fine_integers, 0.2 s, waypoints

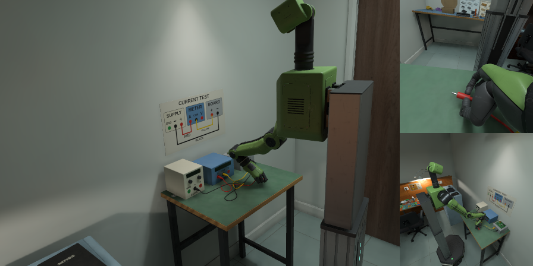R 378 -342 17, -14 -41 -90, -90 43 -5, 0, tips 17 35 106, 20 56 108, 6 44 65, -10 41 58. Base. Camera -293 1075 801, 58 -76 -29, -81 -58 -8
37778,-34200,1707,14662,-23417,3987,7,1745,3501,10628,1988,5645,10780,642,4370,6545,-1007,4109,5802,0,0,0

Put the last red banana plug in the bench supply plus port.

38285,-33908,3155,12044,-23718,5046,0,1875,4452,10159,2059,4790,10324,641,4470,6286,-1005,4160,5693,2,0,3
